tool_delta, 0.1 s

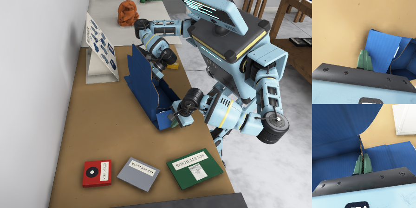R -51 793 1076, -69 64 -34, -44 0 90, 3. L 108 802 778, -28 93 22, -41 -33 85, 0. Base. Camera 841, 2 66 75, 100 -3 0

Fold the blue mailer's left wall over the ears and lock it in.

R487498508501498498501 L502520486495506499514 B500500500
